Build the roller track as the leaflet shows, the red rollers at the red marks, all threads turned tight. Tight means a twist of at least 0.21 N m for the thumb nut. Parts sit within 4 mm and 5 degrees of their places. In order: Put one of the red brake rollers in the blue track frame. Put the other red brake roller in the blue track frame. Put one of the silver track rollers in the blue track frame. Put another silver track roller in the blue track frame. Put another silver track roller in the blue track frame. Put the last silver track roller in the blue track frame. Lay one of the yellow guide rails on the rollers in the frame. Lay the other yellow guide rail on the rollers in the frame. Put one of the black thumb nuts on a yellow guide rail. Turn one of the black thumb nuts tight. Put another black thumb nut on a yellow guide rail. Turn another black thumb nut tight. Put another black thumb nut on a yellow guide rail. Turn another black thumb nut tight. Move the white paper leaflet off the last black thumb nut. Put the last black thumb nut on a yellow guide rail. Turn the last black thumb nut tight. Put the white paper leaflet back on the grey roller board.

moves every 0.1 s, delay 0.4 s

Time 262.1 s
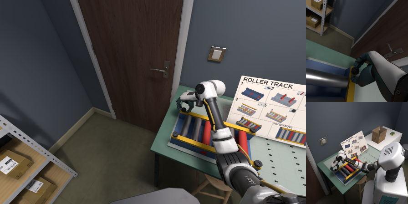C545 R548639376500600500421500562033t515523625i524570625m506571625r490540566l478539559e571618289

hold
Rt500512500i500488500m500489500
hold
Rt500512500i500488500m500488500
Rt500505498i499497498m500499499
Rt502518493i498492496m499495496r500500498l501501498
Rt503528488i497487494m499490494r500500497
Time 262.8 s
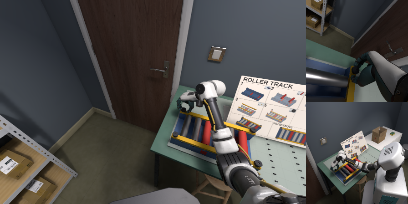C545 R548639376500600500421500562029t515525625i524569626m506569625r490540566l478539559e571618289

R500499499500507500500t503529488i497484495m499488494l501501497
R499498499500520500500t503529488i497482494m500486494r500500497
R499498499500529500500r500500497l500500498
R499498499501533499500l500500498
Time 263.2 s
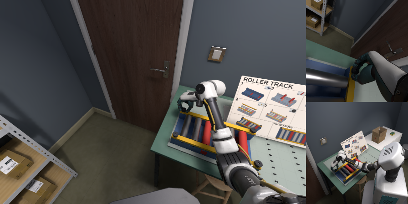C545 R548639376500600500421500562021t515529625i524565626m506564626r490540566l478539559e571618289

R500498500500533499500t508529488r500500497l500500498
R500498500500534499500
R501498500500533499500t514529488m498484493r500501497l500501498
R501498500500533499500
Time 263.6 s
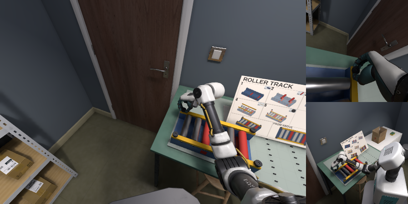C545 R548639376499600499437500578018t512531624i525564626m506565625r490540562l479540556e569621285

R502498499500534499500t518529488i497486495r500501498l500501498
R500498499500534499500
R499498499500534499500t520529488i496484494m500488495r499501499l500501498
R499497498500534499500
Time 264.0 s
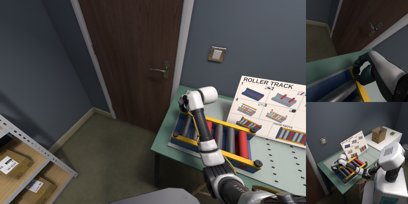C545 R548640376499600500478500598017t505532623i525562625m507566625r490540559l479540554e558626281

R500497498500527499500t524528488m500487495r499501499
R499497499500514499500
Rt525529487i494483493r500501499
hold
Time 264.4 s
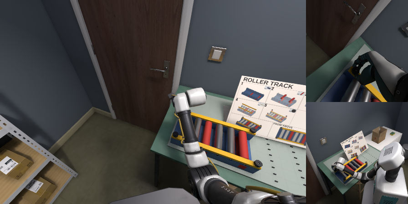C545 R548640376499600500524500597013t503534622i526562625m505563624r490541557l478541552e544627281

hold
hold
Rt513523492i498485495m500496498
R495497500500501500500t505507498i499494498m500501500
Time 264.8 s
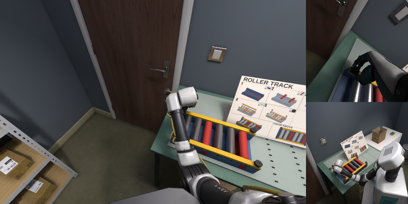C545 R548640376500600500546500589014t504534622i526562625m506563624r490542556l478542551e538626282

Rt499498500i500501500m500503501
Rt499496500i500502500m500505501
Rt500494500i500504500m500506501
Rt505486500i500511499m501515501r500500503l500498504
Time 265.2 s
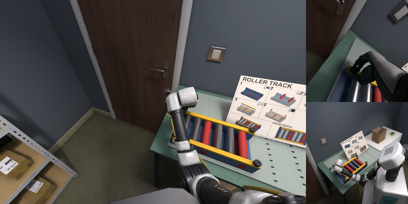C545 R548640376500600500546500589012t509534623i523565626m506556622r490543556l478542550e537626282

Rt507487501m501517501r500499504l500499503
R498499500t506492501i500504500m501515501r500498507l501498506
Rt503499501m500503501r500499504l501499502
Rt502501501m500497501r500501504l501498503
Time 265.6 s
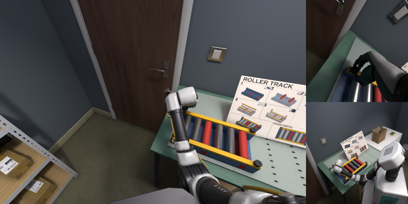C545 R548639375500600500547500588020t507530623i524568626m505561624r490543556l478542550e537626282

R500499499500497500500r500500502l501499503
R500499499500484500500r500500502
R500498499500470500500
R500498499500462500500r500499501l500500501
